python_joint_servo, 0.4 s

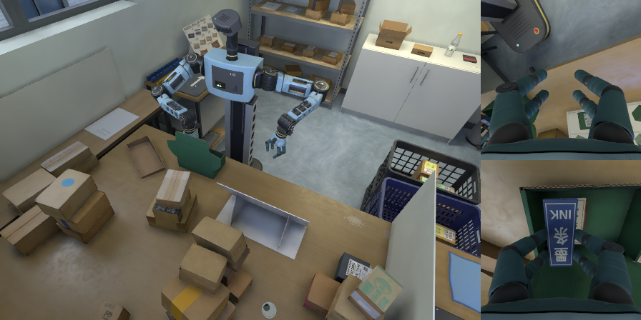R joints 62 27 -73 98 65 -97 -21, 448 -71 113, 0 -1 -100, 5 100 -1, 34, tips 19 -25 130, 19 25 131, -19 25 131, -19 -25 131. L joints 98 103 -107 126 93 -80 -97, 327 376 159, 0 -18 -98, 49 86 -16, 39, tips 18 27 131, 19 -28 131, -19 -28 131, -19 28 131. Torso joints 687. Base. Camera 1391 591 1186, -65 -25 -72, -39 92 3
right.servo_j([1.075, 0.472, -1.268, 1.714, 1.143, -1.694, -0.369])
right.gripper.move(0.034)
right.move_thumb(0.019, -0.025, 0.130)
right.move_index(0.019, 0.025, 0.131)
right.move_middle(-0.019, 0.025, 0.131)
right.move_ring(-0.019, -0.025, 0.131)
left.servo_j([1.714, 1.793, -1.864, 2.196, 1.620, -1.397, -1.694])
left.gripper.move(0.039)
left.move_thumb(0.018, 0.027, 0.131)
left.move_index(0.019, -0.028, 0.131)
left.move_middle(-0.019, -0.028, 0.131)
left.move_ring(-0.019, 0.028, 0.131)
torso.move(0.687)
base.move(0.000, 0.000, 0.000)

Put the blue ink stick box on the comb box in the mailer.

right.servo_j([1.088, 0.383, -1.278, 1.637, 1.126, -1.689, -0.369])
right.gripper.move(0.019)
right.move_thumb(0.019, -0.014, 0.127)
right.move_index(0.019, 0.007, 0.126)
right.move_middle(-0.019, 0.008, 0.126)
right.move_ring(-0.019, -0.008, 0.125)
left.servo_j([1.714, 1.794, -1.864, 2.197, 1.621, -1.396, -1.694])
left.move_ring(-0.019, 0.029, 0.131)
